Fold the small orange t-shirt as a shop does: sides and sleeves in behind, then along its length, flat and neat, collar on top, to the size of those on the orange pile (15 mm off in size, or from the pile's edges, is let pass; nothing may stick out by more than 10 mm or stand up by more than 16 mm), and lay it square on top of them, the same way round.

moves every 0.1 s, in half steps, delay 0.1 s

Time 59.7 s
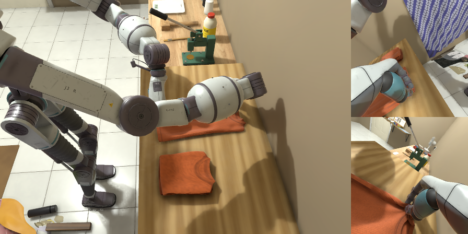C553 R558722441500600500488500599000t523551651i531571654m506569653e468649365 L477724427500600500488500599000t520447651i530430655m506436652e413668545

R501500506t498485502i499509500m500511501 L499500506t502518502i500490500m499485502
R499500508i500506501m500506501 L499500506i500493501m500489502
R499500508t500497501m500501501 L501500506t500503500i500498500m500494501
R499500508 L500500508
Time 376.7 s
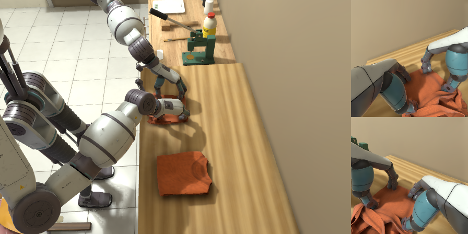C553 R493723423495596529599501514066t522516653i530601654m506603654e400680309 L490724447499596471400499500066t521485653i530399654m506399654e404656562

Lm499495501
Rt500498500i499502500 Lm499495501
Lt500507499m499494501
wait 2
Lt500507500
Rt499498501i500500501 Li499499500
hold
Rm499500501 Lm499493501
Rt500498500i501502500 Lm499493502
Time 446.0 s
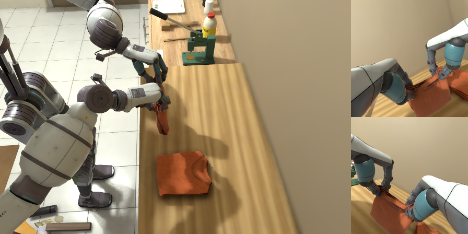C553 R483677396530591527591464521000t518544653i529562654m507565655e382658279 L480678425534591478407536508002t521458654i530435655m506436654e405668549

R503496450499498508500 L503496452499500508500e534520447
R503496450499498508500 L501496449500500508500e535520443
R502498447500500510500 L501496449500498508500e535518441
R500500443500500510500 L500500447499498508500e533518441
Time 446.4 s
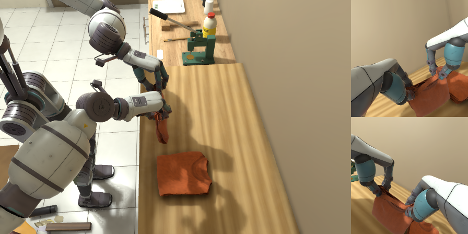C553 R483676387525593527592468522000t518544653i529562654m507565655e381645270 L481677416529593477405531508002t521458654i530435655m506436654e413672537

R500498443498500510500 L500498445499500508500e532516439
R500498445498500510500 L500498445500500510500e530514438
R502498443500498510500 L502496447500500510500e528512438
R502500443500498510500 L500498447498500510500e526510440
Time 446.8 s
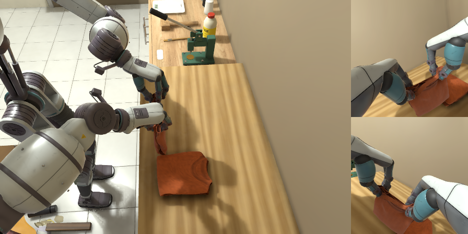C553 R483676375519595526594475522000t518544653i529562654m507565655e380627261 L480677404523595477403525507002t521458654i530435655m506436654e419676524

R502500445498500510500 L500500447498500510500e526510440
R502500445498500510500 L502498447500500510500e526508440
R502500445500500510500 L502500447500500510500e521506441
R500502447500500512500 L501500449498500510500e519504442
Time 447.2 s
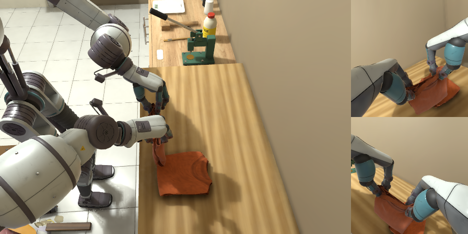C553 R483676362511596526596483523000t518544653i529562654m507565655e380606255 L480677391515596476402517507002t521458654i530435655m506436654e425678511

R501504449498500512500 L501502451498500510500e516504446
R501506451498498512500 L502504456498500510500e513504450
R503504454498498510500 L502504458500500510500e511500453
R504504458498500510500 L501506460500500510500e510500455
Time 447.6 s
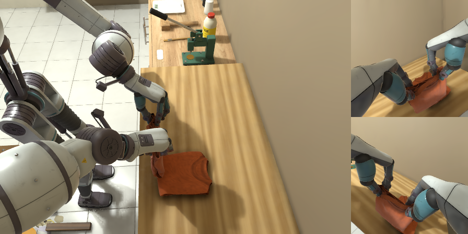C553 R483677351503597525597491524000t518544653i529562654m507565655e383586253 L480678380507597475401509506002t521458654i530435655m506436654e428679499

R503506462500500510500 L503506464498498510500e507500461
R502510466500500510500 L504510470498498510500
R504508470498500510500 L505508474499500508500
R502510476498500510500 L504510476499500508500
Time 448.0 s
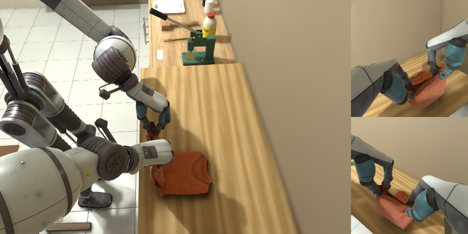C553 R483678343496597525597498524000t518544653i529562654m507565655e384576253 L480679373500597475400502505002t521458654i530436655m506436654e430679489

R504510480499498508500 L502510480499500506500
R503508484 L501508486499500504500
R502504490500500502500 L500506492
hold
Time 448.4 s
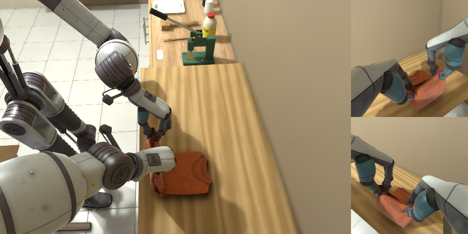C553 R484680339491597525597502524000t518544653i529562654m507565655e386573254 L481681368496597474400498505002t521458654i530436655m506436654e430680485

L500500502
hold
hold
hold
R506506499498500502500e487548495 L506506503499500504500
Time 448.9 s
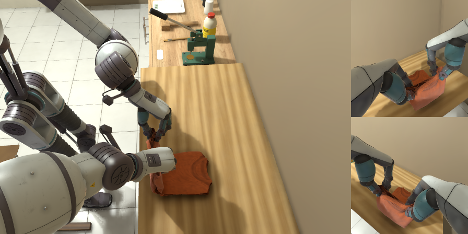C553 R484680339491597525597503524000t518544653i529562654m507565655e386573254 L481681368497597474400498505002t521458654i530436655m506436654e430680484

R512512500497500506500e475594491 L509510504500502508500
R514516501499500508500e470624496 L512514502500502508500
R516514499499500508500e471632505 L516514501499500508500
R517514497499500508500e479622512 L518514503499500508500
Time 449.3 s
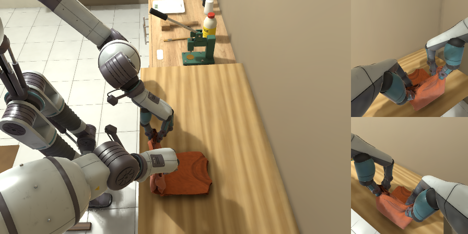C553 R485683340488596524597507524000t518544653i529562654m507565655e382590253 L482683369492596475400494506002t521458654i530436655m506436654e430680484

R516518501499498508500 L518516503498500510500
R520518502498500510500 L520520504498500512500
R522516502498500512500 L524518504498500512500
R522520502498500512500 L524520504500500512500
